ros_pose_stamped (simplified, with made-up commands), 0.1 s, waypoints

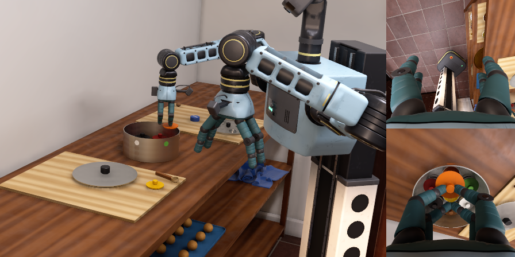R 305 -514 902, 0 0 -100, 24 97 0, 9, tips 19 -13 130, 19 12 130, -19 6 127, -19 -4 127. L 402 348 1107, -1 0 -100, 63 -78 0, 112, tips 19 66 131, 19 -66 131, -19 -66 131, -19 66 131. Base. Camera 854 1457 1536, -30 -90 -30, -95 30 6
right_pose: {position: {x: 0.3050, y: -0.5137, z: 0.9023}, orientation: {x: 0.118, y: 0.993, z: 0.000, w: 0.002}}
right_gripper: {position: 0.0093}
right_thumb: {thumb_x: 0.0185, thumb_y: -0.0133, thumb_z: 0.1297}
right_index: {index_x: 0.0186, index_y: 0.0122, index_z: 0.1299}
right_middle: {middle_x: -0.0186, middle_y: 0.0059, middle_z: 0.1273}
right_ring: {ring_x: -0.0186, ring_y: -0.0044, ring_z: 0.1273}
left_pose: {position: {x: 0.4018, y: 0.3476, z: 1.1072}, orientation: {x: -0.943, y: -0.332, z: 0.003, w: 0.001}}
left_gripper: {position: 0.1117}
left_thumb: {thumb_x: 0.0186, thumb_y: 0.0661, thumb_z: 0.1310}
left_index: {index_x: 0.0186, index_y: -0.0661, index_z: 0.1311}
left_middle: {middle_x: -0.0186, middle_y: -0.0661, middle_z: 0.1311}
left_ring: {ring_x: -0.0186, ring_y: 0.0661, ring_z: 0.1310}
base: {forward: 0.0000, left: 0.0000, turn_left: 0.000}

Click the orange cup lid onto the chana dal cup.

right_pose: {position: {x: 0.3053, y: -0.5119, z: 0.8612}, orientation: {x: 0.118, y: 0.991, z: -0.008, w: 0.066}}
right_gripper: {position: 0.0000}
right_thumb: {thumb_x: 0.0185, thumb_y: 0.0038, thumb_z: 0.1217}
right_index: {index_x: 0.0186, index_y: -0.0148, index_z: 0.1149}
right_middle: {middle_x: -0.0186, middle_y: -0.0131, middle_z: 0.1162}
right_ring: {ring_x: -0.0186, ring_y: 0.0137, ring_z: 0.1162}
left_pose: {position: {x: 0.4016, y: 0.3481, z: 1.1071}, orientation: {x: -0.944, y: -0.329, z: 0.000, w: 0.001}}
base: {forward: 0.0000, left: 0.0001, turn_left: 0.000}
